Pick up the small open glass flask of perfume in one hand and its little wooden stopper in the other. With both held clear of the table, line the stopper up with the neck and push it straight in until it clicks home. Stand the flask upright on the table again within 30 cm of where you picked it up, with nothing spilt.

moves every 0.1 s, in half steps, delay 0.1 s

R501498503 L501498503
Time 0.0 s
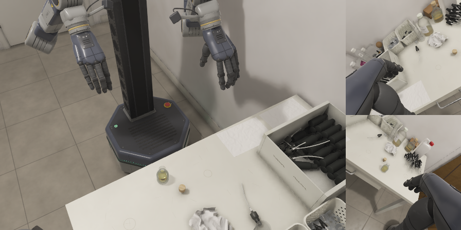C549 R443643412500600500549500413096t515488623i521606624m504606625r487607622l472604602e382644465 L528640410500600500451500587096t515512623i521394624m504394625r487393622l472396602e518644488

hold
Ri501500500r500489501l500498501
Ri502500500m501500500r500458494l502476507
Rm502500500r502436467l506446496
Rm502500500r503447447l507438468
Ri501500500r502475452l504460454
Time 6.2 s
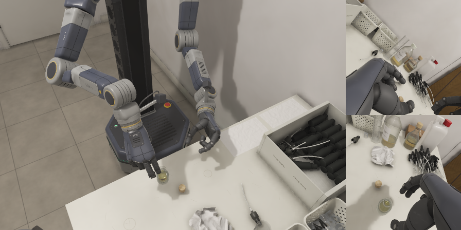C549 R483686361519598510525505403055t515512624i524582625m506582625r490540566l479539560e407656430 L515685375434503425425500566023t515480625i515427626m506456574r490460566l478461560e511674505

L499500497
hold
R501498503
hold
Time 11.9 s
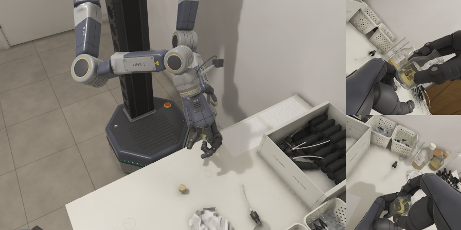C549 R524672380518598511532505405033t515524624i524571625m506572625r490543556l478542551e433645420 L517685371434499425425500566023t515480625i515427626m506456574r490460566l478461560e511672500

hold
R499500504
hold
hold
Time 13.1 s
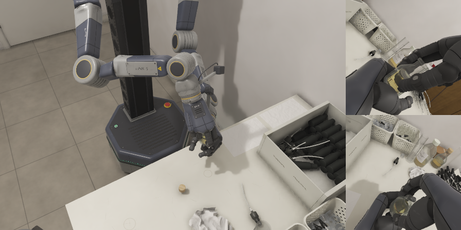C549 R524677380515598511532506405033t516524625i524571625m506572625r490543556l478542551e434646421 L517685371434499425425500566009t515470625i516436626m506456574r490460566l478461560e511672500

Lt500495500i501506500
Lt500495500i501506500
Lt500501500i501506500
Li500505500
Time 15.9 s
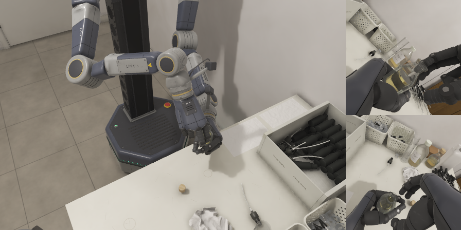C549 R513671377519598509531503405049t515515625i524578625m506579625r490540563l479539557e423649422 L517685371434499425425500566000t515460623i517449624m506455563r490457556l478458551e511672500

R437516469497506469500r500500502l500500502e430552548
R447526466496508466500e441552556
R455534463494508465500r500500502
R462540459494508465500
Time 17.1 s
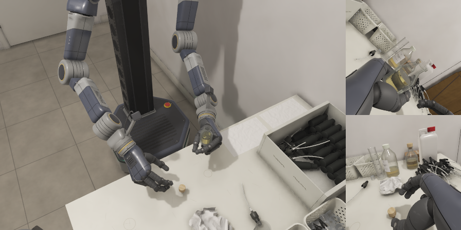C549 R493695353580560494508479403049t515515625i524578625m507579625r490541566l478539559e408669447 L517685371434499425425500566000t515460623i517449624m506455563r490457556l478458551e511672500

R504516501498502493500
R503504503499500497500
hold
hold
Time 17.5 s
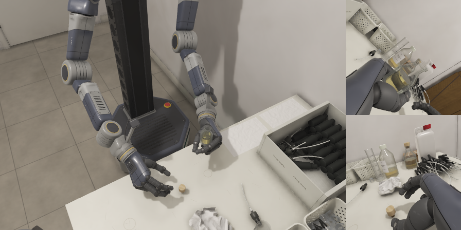C549 R494699352582556492505478403049t515515625i524578625m507579625r490541566l478539559e410670449 L517685371434499425425500566000t515460623i517449624m506455563r490457556l478458551e511672500

R501496503500500500500
hold
R503498503t500504500i500496501m500496500
R510502502t500505500m500495500
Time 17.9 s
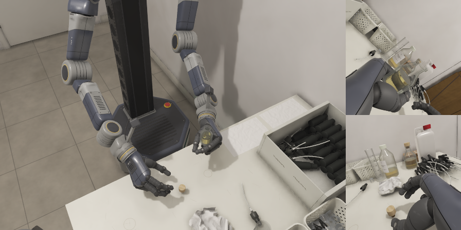C549 R494699352582556492505478403049t515515625i524578625m507579625r490541566l478539559e410670449 L517685371434499425425500566000t515460623i517449624m506455563r490457556l478458551e511672500

R519506501t500505500i500495500m500495500
R530512499t500505500i500494500m500495500
R537518498t500504500m500495500
R535518499t500504500m500496500
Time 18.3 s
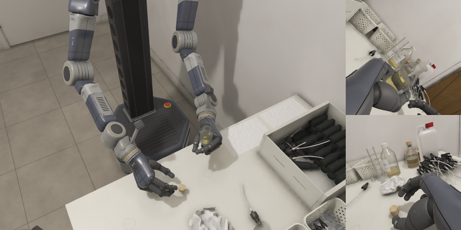C549 R499701352583556492506478403036t515521625i524571626m507572625r490541566l478539559e414670446 L517685371434499425425500566000t515460623i517449624m506455563r489457556l478458551e511672500

R528514500500502500500t500503499i499498499
R519508501t500509498i499495499m500496499r500500498l501500499
R510504502t500503500i500498500m500499500r500499500l501500500
R504500501t500507499i500496500m500496499r500500498l501500499
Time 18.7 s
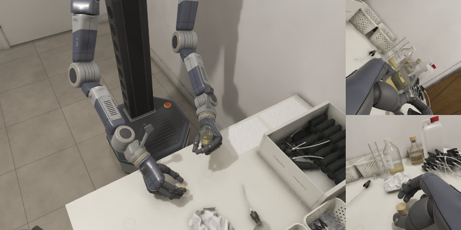C549 R504705351583556492505478403026t515527623i523567625m507568625r490541565l479539559e418670445 L517685371434499425425500566000t515460623i517449624m506455563r490457556l478458551e511672500

Rt500497501i500502500m500501500r500500501l500500501
hold
Ri500503500
Rt500503500i500497500m500496500 Lt503489496
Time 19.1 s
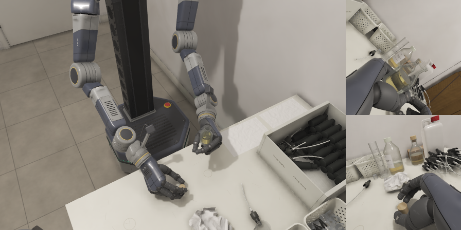C549 R504705351583556491505478403027t515526624i523568625m507568625r490540566l479539559e418670445 L517685371434499425425500566000t515460623i517449624m506455563r489457556l478458551e511672500

R501498503t500505500
hold
Rt500504500i500496500m500496500
Rt500504500m500496500
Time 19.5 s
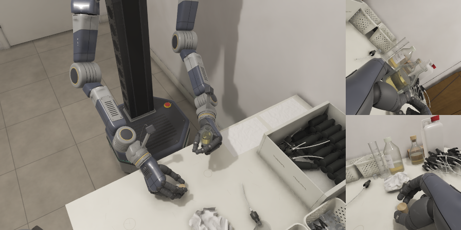C549 R505705351583556491505478403020t515530624i523564625m507564625r490540566l479539559e418670445 L517685371434499425425500566000t516460623i517449624m506455563r489457556l478458551e511672500

Rt500499500i500496500m500501500
Ri500496500
Lt502491497i501508497
Ri500496500 Lt502493498i501506498
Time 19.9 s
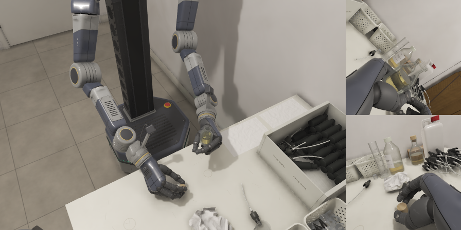C549 R505705351583556491505478403018t515529625i523560625m507565625r490540566l479539559e418670445 L517685371434499425425500566000t516460623i517449624m506455563r490457556l478458551e511672500

Ri500496500
Ri500496500
Ri500496500
Ri500495500
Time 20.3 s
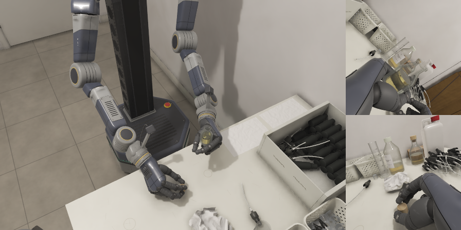C549 R505705351583556491505478403016t515529624i523556625m507565625r490540566l479539559e418670445 L517685371434499425425500566000t516460623i517449624m506455563r489457556l478458551e511672500

Rt500501500i500498500
R499492502t500507499i500499499m500497499r500500499l500500499
R499474502t500504500i500498500m500497500r500499500l500499500
R500454504500498500500m500498500e467482480
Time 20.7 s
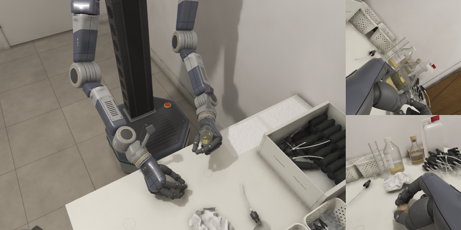C549 R505705351583556492505478403013t515530624i523552625m507565625r490540566l479539559e418670445 L517685371434499425425500566000t516460623i517449624m506455563r490457556l478458551e511672500

R499430513499490497500t500503499i500499500e461480478
R498414521500482496500t500509497i499497498m499496498r500500498l501501498e464482483
R499408534500476494500t501513496i499496497m499494497r500500497e467486491
R499408547498474493500t500511496i499497498l501501497e468490498
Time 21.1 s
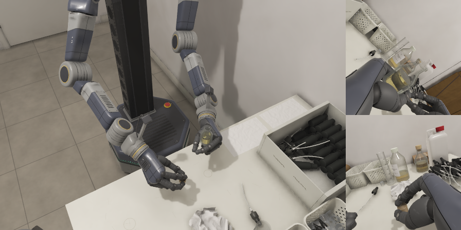C549 R504691353584554497511478403010t516532624i523550625m507565626r490540566l479539559e410666441 L517685371434499425425500566000t516460623i517449624m506455563r490457556l478458551e511672500

R498412555498476493500t500510497i499497499m500492497r500500497l501500497
R498416559498476493500i500499500m500491497r500500497
R504420560498476493500r500500497l500500498
R514426557498476495500r500500497l500500498
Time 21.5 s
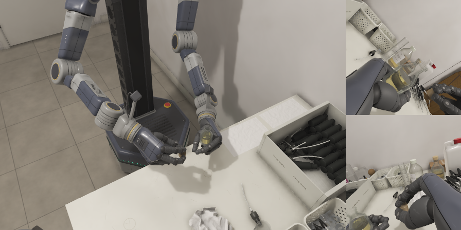C549 R504671365586550512528476407007t516534623i523548623m506565625r490540562l479539555e403665442 L517685371434499425425500566000t516460623i517449624m506455563r489457556l478458551e511672500

R527444547500480496500
R534462533500484496500t499510497r500501497l500501498e504486478
R531480521499488497500
R522492511501494498500
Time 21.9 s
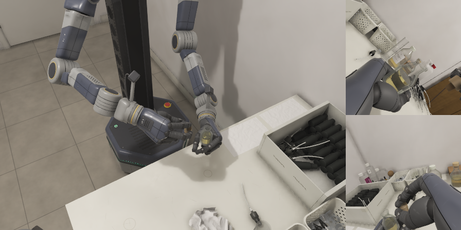C549 R509659375584547525541474412007t516534624i523547623m506565625r491540559l479540553e402662440 L517685371434499425425500566000t516460623i517449624m506455563r490457556l478458551e511672500

R512498507501498498500r499501499l500501499
hold
hold
R499498502r500501499l500501499
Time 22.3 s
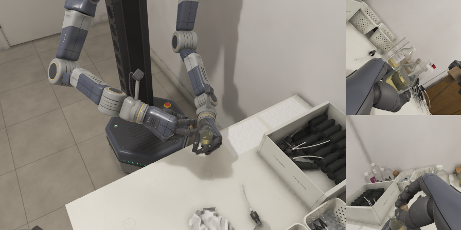C549 R512658377584547528543474414007t516534624i523547623m506565625r490541557l478541552e404662438 L517685371434499425425500566000t516460623i517449624m506455563r490457556l478458551e511672500

R501498503
R507498505
R516498508m500491496r500502499
R525498512
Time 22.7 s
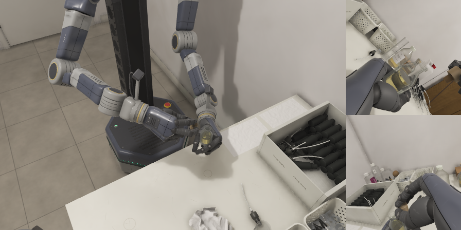C549 R513658377584546527543474414007t516534624i523547623m506565625r490542556l478542551e404662438 L517685371434499425425500566000t516460623i517449624m506455563r489457556l478458551e511672500

R531496514
R533496513
R533498513
R526506510
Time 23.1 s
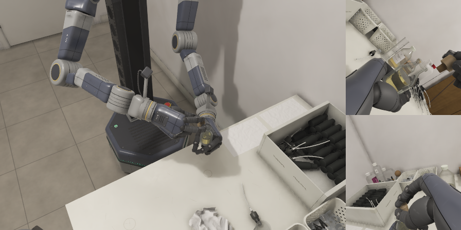C549 R519658379584547528543474414007t516534624i523547623m506565625r490543556l478542551e407661436 L517685371434499425425500566000t516460623i517449624m506455563r490457556l478458551e511672500

R518512509t498510497i500500501
R509516506
R502516505e503502503
R500514504e501502503
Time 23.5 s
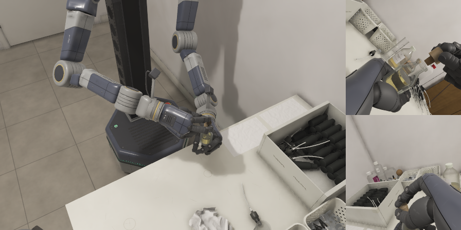C549 R523661380584547528543474414007t515534624i523548624m506565625r490543556l478542551e409662437 L517685371434499425425500566000t516460623i517449624m506455563r490457556l478458551e511672500

R499510502e501502503
R501506503
R501502503
hold
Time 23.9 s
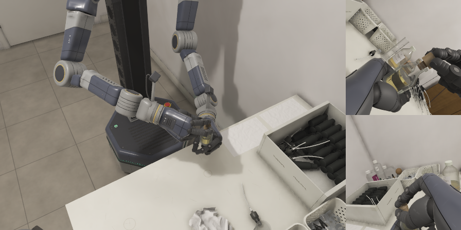C549 R523663380584547528543474414007t515534624i523547624m506565625r490543556l478542551e409663437 L517685371434499425425500566000t516460623i517449624m506455563r489457556l478458551e511672500

hold
R499506504t500512496i499499499m500490496
R499512504t500516494i499497498m500488495
R499518504t500517494
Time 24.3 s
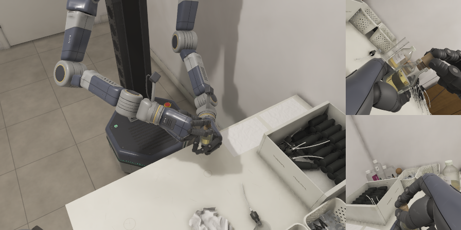C549 R523664380584546527543474414007t515534624i523547624m507565625r490543556l478542551e409663438 L517686371434499425425500566000t516460623i517449624m506455563r490457556l478458551e511672500

R500524504i499496498m499487494 Li501508497
R499528504 Lt502491497i501509496
R498532506 Lt501489496i502511495
R500534506 Lt501487496i502512495
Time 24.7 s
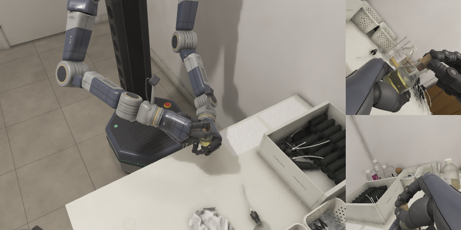C549 R522666380585545527542473414006t517536623i523549624m507565625r490543556l478542551e410665440 L517687371434499425425499566000t515460623i517449624m506454563r490457556l478458551e511672500

R500536506t500517494i498493497m499489496
R500534504
R500532504
R500530504
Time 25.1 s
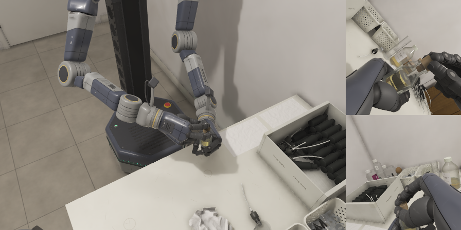C549 R522668381585544527542472414006t519537623i525550625m507566625r490543556l478542551e411666441 L517688372435498424424499566000t514460623i517449624m506454563r490457556l478458551e510672500

hold
hold
R501520503
R501512503
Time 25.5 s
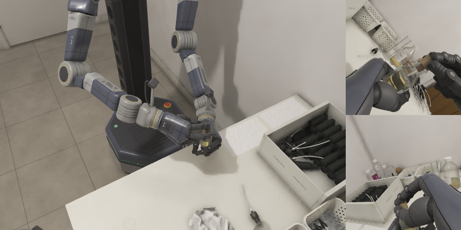C549 R522668381585544527542472414006t519538623i525551625m506566625r490543556l478542551e411666441 L517688372434497424424499566000t514460623i517449624m506454563r489457556l478458551e510672500

R502502501
R502492501e496488483
R504486501e494486483
R504484501e495488485
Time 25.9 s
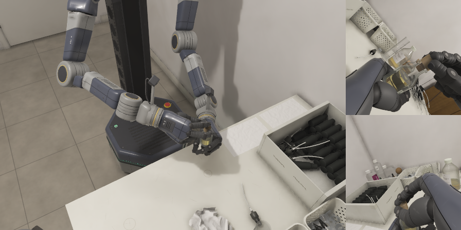C549 R522665380585546527543473414006t518537623i524550625m506566625r490543556l478542551e409664438 L517685371434497425425500566000t515460623i517449624m506454563r489457556l478458551e511672500

R502486501e498490488
R502488501e499492491
Rt500514495i498496499m500490497
Rt501512495i499498499m500491497
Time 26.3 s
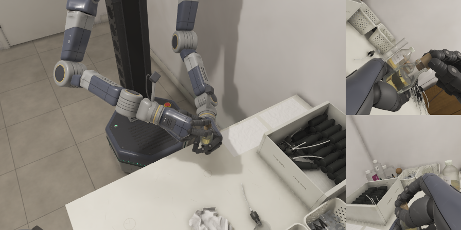C549 R523663380584547528543474414005t517536624i523547624m506566625r490543556l478542551e409662437 L517684371434498425425500566000t515460623i517449624m506454563r490457556l478458551e511672500

R499494502t501515494i499498499m500490496
Rt502517493i499497498m500489496
Rt502518493 Lt501491496i502509496
R501498503i499497499 Lt500497499i500503499
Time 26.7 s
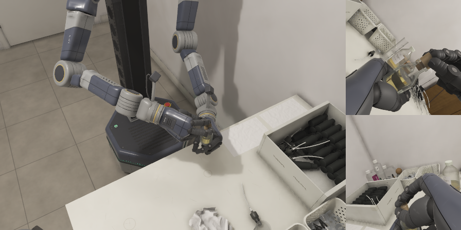C549 R523663380584547527543474414006t517536623i523547624m506565626r490543556l478542551e409662437 L517684371434499425425500566000t515460623i517449624m506454563r489457556l478458551e511672500

Lt500501500i500499500
Lt500502500i499497500
R499498502 Lt500503500i500497500
Lt500504500i499496500
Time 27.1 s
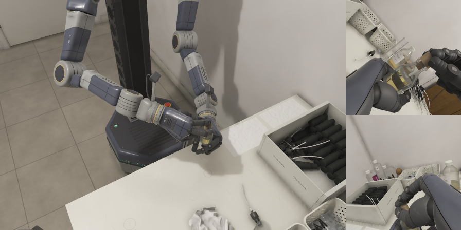C549 R523663380584546527543474413006t517536623i523548624m506566626r490543556l478542551e409663437 L517685371434500425425500566000t515462623i517447624m506454563r489457556l478458551e511672500

Rt502511497i500499500m500491497 Lt500513501i499486501m500502504r500502503l500502504
Lt500521501i499477501m500501504r500501503l500501503
Li499478501m500500505r500502506l501502506
Ri499499499 Lt499512501m500500503l501500503
